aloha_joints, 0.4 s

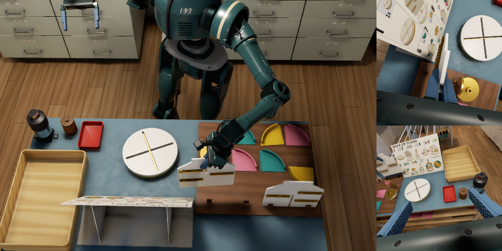R joints 79 106 -51 140 -67 49 3, 358 -260 406, 66 51 -56, 60 -80 -2, 110. L joints 56 60 -33 80 -95 94 -42, 529 407 250, 25 -33 -91, -80 -60 0, 5. Torso joints 486. Base. Camera 1139 787 1527, -46 -33 -82, -56 83 -2
[0.980, 1.044, -0.575, 1.393, -1.661, 1.649, -0.731, 0.04, 1.372, 1.842, -0.893, 2.444, -1.171, 0.855, 0.047, 1.00, 0.486, 0.000, 0.000, 0.000]

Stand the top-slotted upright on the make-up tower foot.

[1.038, 0.894, -0.613, 1.558, -1.783, 1.661, -0.354, 0.00, 1.369, 1.847, -0.901, 2.447, -1.174, 0.846, 0.042, 1.00, 0.489, 0.000, 0.000, 0.000]
